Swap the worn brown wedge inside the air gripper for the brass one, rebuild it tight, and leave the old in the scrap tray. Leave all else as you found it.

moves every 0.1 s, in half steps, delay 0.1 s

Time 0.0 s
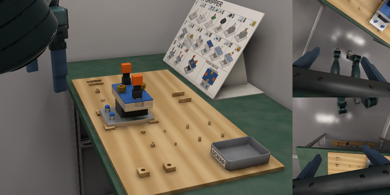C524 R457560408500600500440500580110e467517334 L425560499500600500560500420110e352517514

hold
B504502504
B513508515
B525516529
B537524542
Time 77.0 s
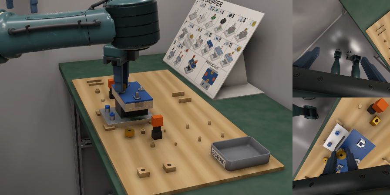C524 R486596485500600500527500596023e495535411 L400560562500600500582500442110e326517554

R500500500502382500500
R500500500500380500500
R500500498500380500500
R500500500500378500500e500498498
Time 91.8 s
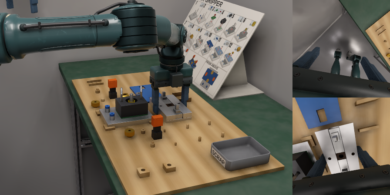C524 R520616497501600500594499533076e495541428 L400560562500600500582500442110e326517554

hold
hold
hold
hold
R503482493
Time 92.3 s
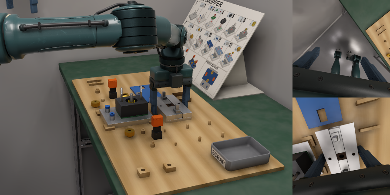C524 R519617497500600501594500533085e495542428 L400560562500600500582500442110e326517554

R507464483500500500460
R513466469500500498460
R515482459500500500460
R516496461500500500460
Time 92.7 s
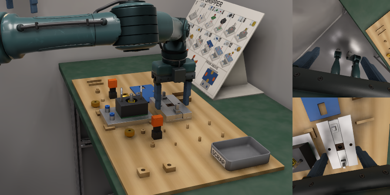C524 R521611492501600500594499533070e495540424 L400560562500600500582500442110e326517554

R511502470500500500460
R505504483500500500464
hold
hold
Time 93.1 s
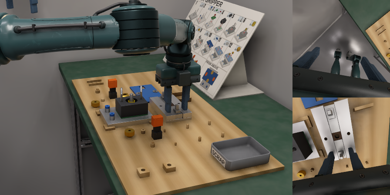C524 R523612486501600501594499533034e495540418 L400560562500600500582500442110e326517554

R500500500498500500480
hold
hold
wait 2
R500500500500500500490
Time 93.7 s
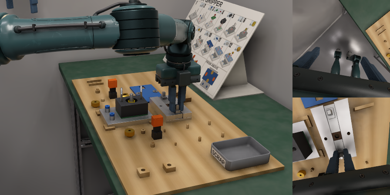C524 R523612486500600500594500533013e495540418 L400560562500600500582500442110e326517554

hold
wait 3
R500474500
R502450500
R512444500
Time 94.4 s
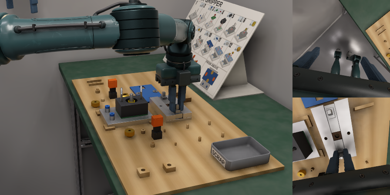C524 R523610486500600500594500533013e495539418 L400560562500600500582500442110e326517554

R530458497
R554488495
R572520494
R572544494
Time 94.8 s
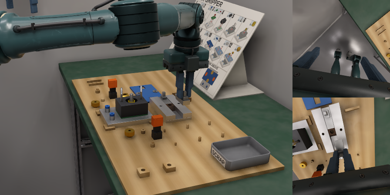C524 R530602486500600500594500533013e495537419 L400560562500600500582500442110e326517554

R562552493
R538548496
R516538499
R504520499
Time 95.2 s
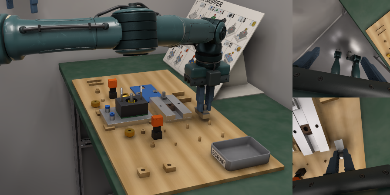C524 R542611484500600500594500533013e495543427 L400560562500600500582500442110e326517554

R500506500500500500511
hold
hold
hold
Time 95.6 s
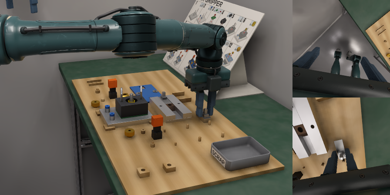C524 R542614484500600500594500533024e495545428 L400560562500600500582500442110e326517554

hold
hold
R496476503500500500504e500482498
R488454510
R468446528
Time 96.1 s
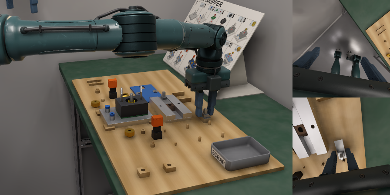C524 R542612485500600500594500533028e495543428 L400560562500600500582500442110e326517554

R449458543
R436474556
R431492559500500500500
R429502561
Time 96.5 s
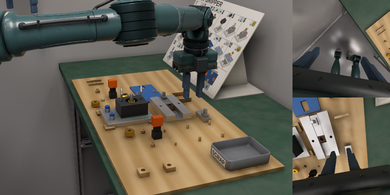C524 R533603493500600500594500533028e494538429 L400560562500600500582500442110e326517554

R433506556
R443506546
R461504533
R481502518
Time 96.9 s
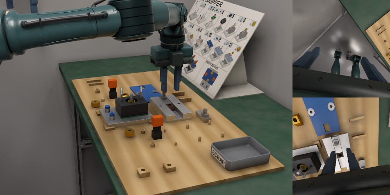C524 R518604505501600500594500533028e493538434 L400560562500600500582500442110e326517554

hold
hold
R500500500
R500502500
R500514500
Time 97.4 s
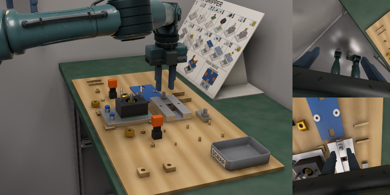C524 R516604507500600500594500533028e493538436 L400560562500600500582500442110e326517554

R500526500
R500528500
R500524500e499502504
R500516500
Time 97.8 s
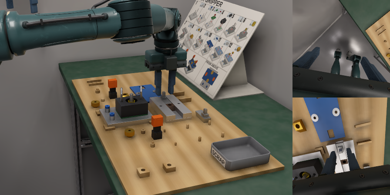C524 R516609507500600500594500533028e493540436 L400560562500600500582500442110e326517554

R500510500
hold
R500502500
R500500500500500500481
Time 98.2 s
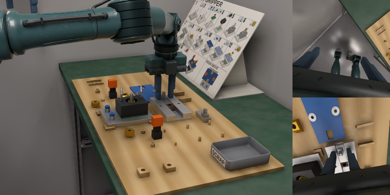C524 R516611507500600500594500533028e492540437 L400560562500600500582500442110e326517554

hold
hold
hold
hold
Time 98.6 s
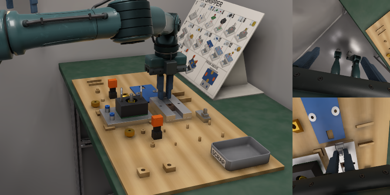C524 R516611507500600500594500533013e492540437 L400560562500600500582500442110e326517554

hold
R500500500500500500490
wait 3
R506500485
R511498468
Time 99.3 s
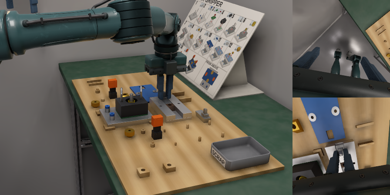C524 R516611507500600500594500533013e492540437 L400560562500600500582500442110e326517554

R515498459
R515498459500498500500
R513500459
R512500461
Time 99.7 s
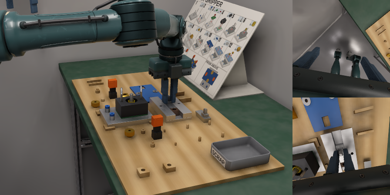C524 R519611498500600500594499534013e494539430 L400560562500600500582500442110e326517554

R509500470
R507498481
R505498491
hold
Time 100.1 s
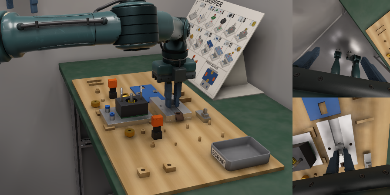C524 R521611492500600500594500534013e495539424 L400560562500600500582500442110e326517554

hold
hold
R494500513
R492500524
R493500519
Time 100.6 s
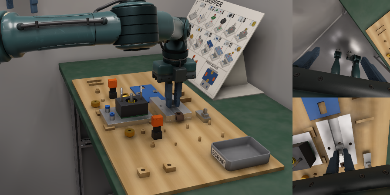C524 R521611493500600500594500534013e495539424 L400560562500600500582500442110e326517554

R497500507500500500511
hold
hold
hold
hold
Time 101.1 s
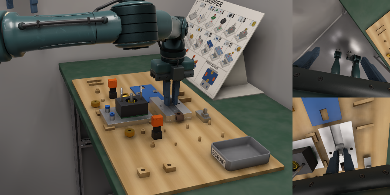C524 R520611496500600500594500534013e495540427 L400560562500600500582500442110e326517554

hold
hold
hold
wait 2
R506498479500500500510
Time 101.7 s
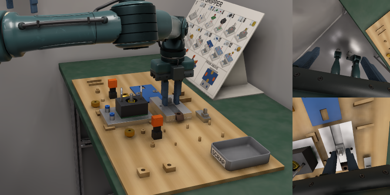C524 R520611496500600500594500534024e495539427 L400560562500600500582500442110e326517554

R515494457
R522494439
R523498435
R519500444500502500500
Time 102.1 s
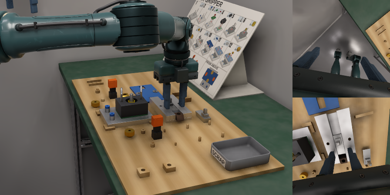C524 R523610488500600500594500534034e495539419 L400560562500600500582500442110e326517554

R515500457
R508500476
hold
hold
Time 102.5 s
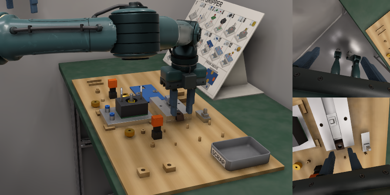C524 R526611478500600500594499533034e495540411 L400560562500600500582500442110e326517554

R500510500
R500520500
R500524500
R500518502
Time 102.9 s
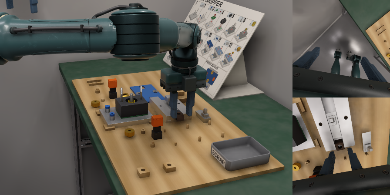C524 R526613478500600500594500533034e495540411 L400560562500600500582500442110e326517554

R500512500
hold
hold
R500498500500500500482
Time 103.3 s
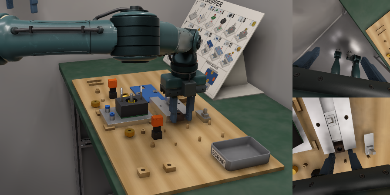C524 R526615478500600500594500533034e496541412 L400560562500600500582500442110e326517554

hold
hold
hold
R500500500500500500493
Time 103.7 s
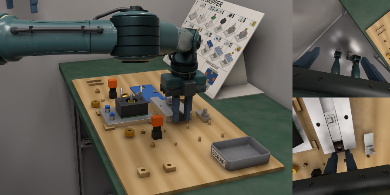C524 R526615478500600500594500533020e496541412 L400560562500600500582500442110e326517554

hold
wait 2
R500474500
R502448498
R513440480e496476478
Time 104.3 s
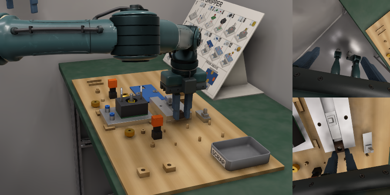C524 R526612478500600500594500533020e495541411 L400560562500600500582500442110e326517554

R525452457
R538472437500500500500
R546494423
R550506414
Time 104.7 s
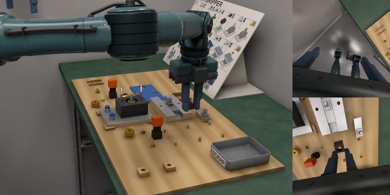C524 R532603468500600500594500533020e495538404 L400560562500600500582500442110e326517554

R552508412
R552510414
R550510414
R550508414
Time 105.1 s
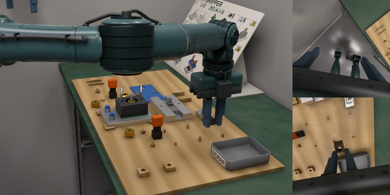C524 R543605449500600500594500533020e493540395 L400560562500600500582500442110e326517554

R547508421
R539508434
R526506453
R514502475
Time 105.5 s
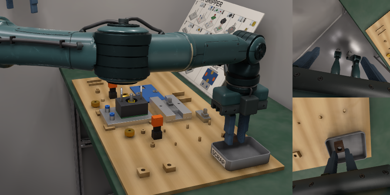C524 R552607434500600500594500533020e491542390 L400560562500600500582500442110e326517554

hold
hold
hold
R500498500
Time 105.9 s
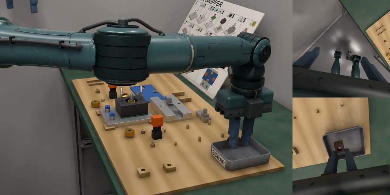C524 R553607432500600500594500533020e491542390 L400560562500600500582500442110e326517554

R500502500
R504522497
R503542495
R501544496
R502534498e501502508
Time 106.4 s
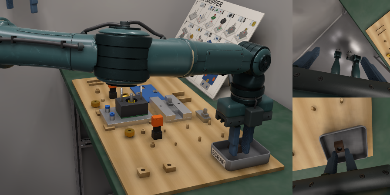C524 R554613431500600500594500533020e492543390 L400560562500600500582500442110e326517554

R500518500e501498508
R500506500500500500510
R500500500500500500508
hold
